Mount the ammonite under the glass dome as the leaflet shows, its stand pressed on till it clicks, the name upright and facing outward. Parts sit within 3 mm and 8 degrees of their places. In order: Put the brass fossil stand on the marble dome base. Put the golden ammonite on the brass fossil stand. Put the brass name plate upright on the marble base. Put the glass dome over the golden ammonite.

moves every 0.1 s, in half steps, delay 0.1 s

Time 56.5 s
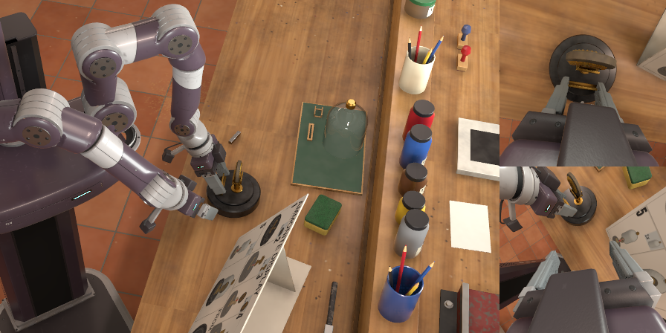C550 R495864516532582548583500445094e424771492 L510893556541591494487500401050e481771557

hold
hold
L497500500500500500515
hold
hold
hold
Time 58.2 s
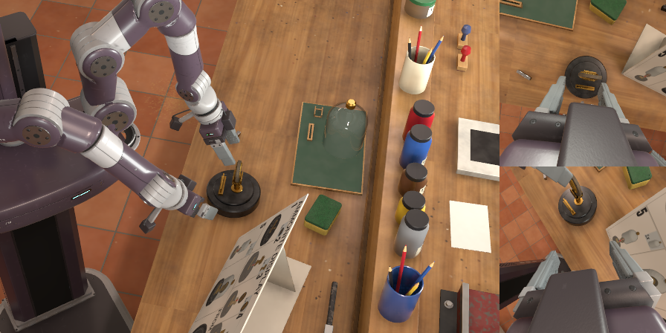C550 R495864516532582548583500445094e424772492 L519865563542591494487500401062e473748556

L592462553499500496496
L596466555499500496500
L595468556500500494500
L598468556
L598466556500500494496
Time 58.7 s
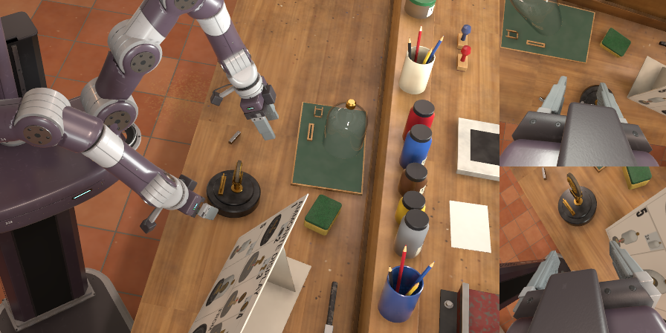C550 R495864516532582548583500445094e424771492 L544857577544589493486500401058e483747563

L596466558
L596466558500498494500
L598468556
L598468556500500494496
L596468555500500494500
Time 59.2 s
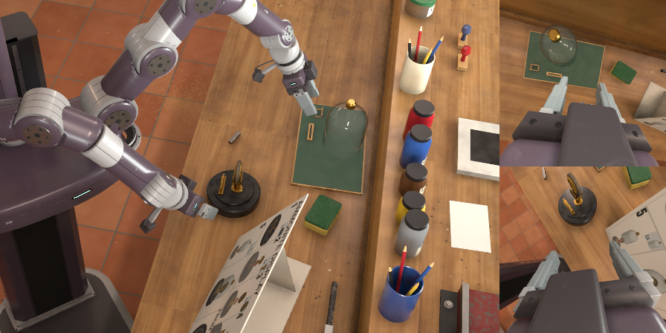C550 R495864516532582548583500445094e424771492 L569850592547588493486500401050e493756569

L596470555500500494500
L592486553
L581506547500500494500
L554532531
L526548516502498496497
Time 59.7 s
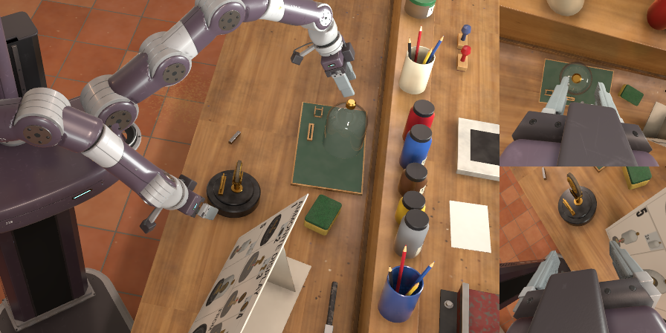C550 R495864516532582548583500445094e424771492 L590850604548587493486500401050e505773577

L508544506500498497497
L500528503
L497512500
L497504500501500499500
hold
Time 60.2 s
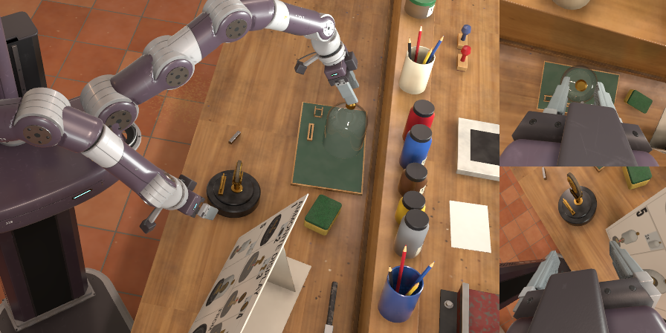C550 R495864516532582548583500445094e424771491 L591857605549587493486500401047e507777578

hold
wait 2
L497508500
L496522501
L496534501
L496536501
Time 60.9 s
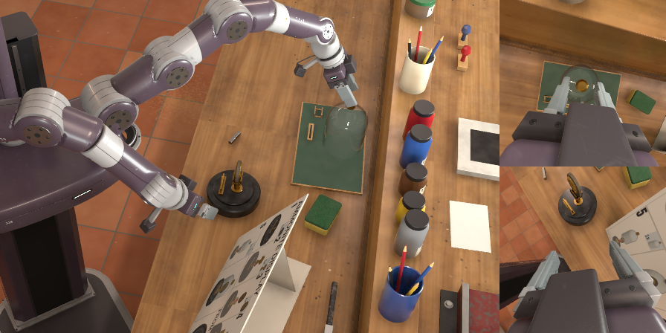C550 R495864516532582548583500445094e424771492 L591861605549587493486500401047e508779579

L497528500
L497516500
L496508498
hold
hold
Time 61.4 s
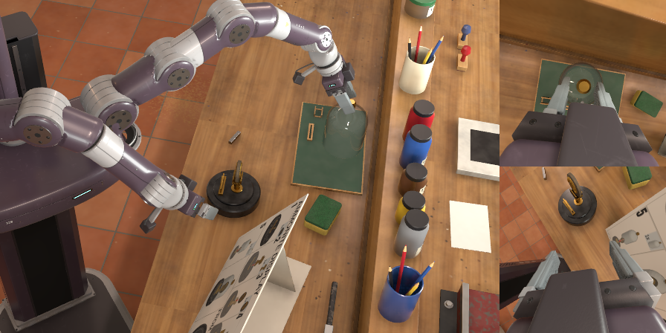C550 R495864516532582548583500445094e424771491 L591866605550587493486500401047e509782579

L499496499500500500460
L499496499500500500460
L497498500500500500468
hold
hold
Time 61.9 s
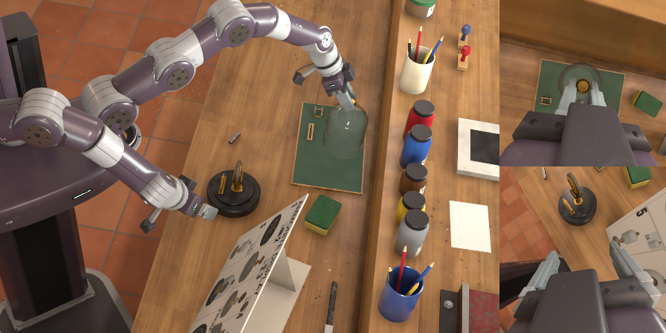C550 R495864516532582548583500445094e424771492 L591866605550587493486500401025e509782579

hold
L497480500
L492460497
L478436485501502499500
L454426469500506497500
L432432454499510499500
